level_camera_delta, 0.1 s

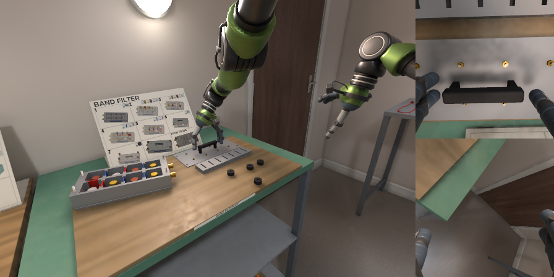R 404 218 673, -20 74 65, 20 -62 76, 126, tips 0 -75 146, 12 74 147, -12 74 147. L -20 351 792, 0 100 0, -88 0 -47, 108, tips 0 63 146, 12 -62 147, -12 -62 147. Base. Camera 404, -2 38 92, 100 6 0

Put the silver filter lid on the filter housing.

R500500500500500500500i500500500m500500500 L500500500500500500478t500484500i500500500m500519501 B500500500
